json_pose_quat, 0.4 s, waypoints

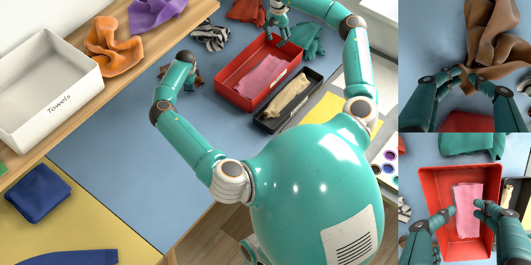R 636 -291 143, -4 0 -100, -93 -36 3, 32, tips 0 -25 145, 12 24 147, -12 24 147. L 699 56 21, 27 -20 -94, 76 -55 33, 11, tips 0 15 145, 12 -13 146, -12 -13 147. Base. Camera -539 610 1614, 52 -24 -82, -47 -88 -4
{"right": {"position": [0.636, -0.291, 0.143], "rotation": [0.009, 0.824, -0.567, -0.015], "gripper": 0.032, "thumb": [0.000, -0.025, 0.145], "index": [0.012, 0.024, 0.147], "middle": [-0.012, 0.024, 0.147]}, "left": {"position": [0.699, 0.056, 0.021], "rotation": [0.151, 0.878, 0.448, 0.078], "gripper": 0.011, "thumb": [0.000, 0.015, 0.145], "index": [0.012, -0.013, 0.146], "middle": [-0.012, -0.013, 0.147]}, "base": [0.000, 0.000, 0.000]}

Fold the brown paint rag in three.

{"right": {"index": [0.012, 0.024, 0.146], "middle": [-0.012, 0.023, 0.147]}, "left": {"position": [0.681, 0.071, 0.019], "rotation": [0.151, 0.876, 0.452, 0.078], "gripper": 0.015, "index": [0.012, -0.016, 0.147], "middle": [-0.012, -0.017, 0.148]}}
